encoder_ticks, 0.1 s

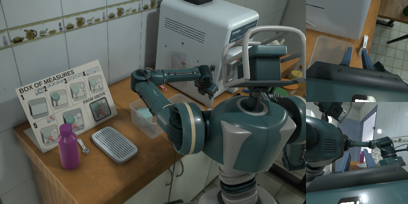R joints 3 22 9 122 -40 86 -72, 288 -149 256, -25 90 37, 94 14 30, 40. L joints 92 22 -91 107 71 -65 -146, 469 -48 135, 37 -37 -85, -80 -59 -9, 29. Torso joints 329. Base. Camera -650 504 956, 78 -19 -59, -19 -98 6
2083,2297,2153,3433,1592,3022,1228,40,3100,2297,1012,3261,2852,1303,390,29,329,0,0,2048

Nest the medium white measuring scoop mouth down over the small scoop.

2084,2298,2153,3433,1592,3020,1230,40,3073,2250,972,3238,2776,1354,415,29,327,0,0,2048
